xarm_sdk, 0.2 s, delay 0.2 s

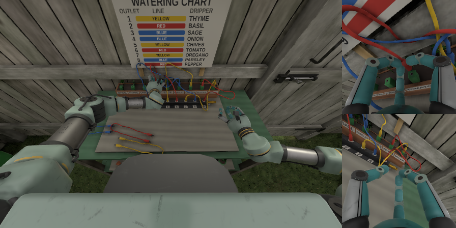R 480 -301 162, 97 10 -23, 10 -99 0, 17, tips 0 -34 147, 8 3 147, -7 3 146. L 741 113 159, 98 14 -15, 14 -99 -4, 7, tips 0 25 131, 5 1 132, -5 1 132. Base. Head 0 53. Camera 100 -2 631, 60 0 -80, 0 -100 0
right.set_servo_cartesian([480.2, -301.4, 161.6, -179.9, -76.9, 5.6])
right.set_gripper_position(104)
right.move_thumb(0.0, -34.2, 146.5)
right.move_index(7.7, 3.4, 147.2)
right.move_middle(-6.5, 3.4, 145.9)
left.set_servo_cartesian([741.3, 112.7, 158.7, -163.7, -80.9, -8.3])
left.set_gripper_position(43)
left.move_thumb(0.0, 24.6, 130.7)
left.move_index(4.9, 1.5, 131.9)
left.move_middle(-4.9, 0.9, 131.6)
base.move(0.0, 0.0, 0.0)
head.move(-0.1, 52.8)

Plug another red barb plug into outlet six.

right.set_servo_cartesian([480.7, -301.0, 162.0, -179.9, -77.0, 5.6])
right.set_gripper_position(99)
right.move_thumb(0.0, -34.5, 146.1)
right.move_index(6.8, 3.8, 147.0)
right.move_middle(-5.3, 3.1, 145.3)
left.set_servo_cartesian([738.9, 117.6, 149.9, -166.5, -80.8, -5.5])
left.set_gripper_position(128)
left.move_thumb(0.0, 11.2, 123.1)
left.move_index(-20.2, 11.6, 105.8)
left.move_middle(19.9, 11.0, 105.5)
base.move(0.0, -0.1, 0.0)
head.move(0.0, 52.7)
